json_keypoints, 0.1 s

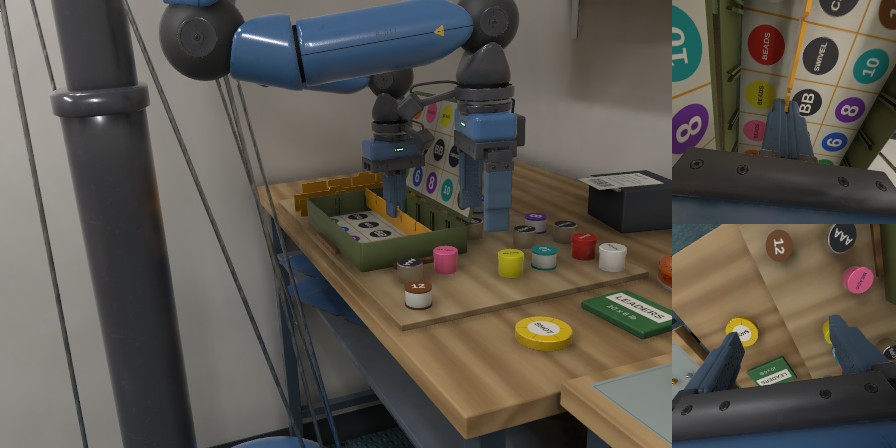R 315 -280 137, 0 0 -100, 22 97 0, 94. L 322 25 55, 0 0 -100, -100 -1 0, 2. Base. Camera -80 -958 376, 27 91 -31, 95 -31 -6
{"right": {"points": [315.6, -279.6, 256.7, 302.4, -335.4, 136.8, 327.9, -224.3, 136.5]}, "left": {"points": [322.0, 25.4, 175.0, 311.1, 24.8, 54.9, 333.2, 25.1, 55.0]}, "base": [0.0, 0.0, 0.000]}

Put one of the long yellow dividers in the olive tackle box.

{"right": {"points": [315.3, -279.8, 256.9, 302.1, -335.6, 137.1, 327.6, -224.5, 136.8]}, "left": {"points": [322.0, 25.3, 167.4, 312.0, 25.2, 47.4, 332.4, 25.4, 47.5]}, "base": [0.1, 0.1, 0.000]}
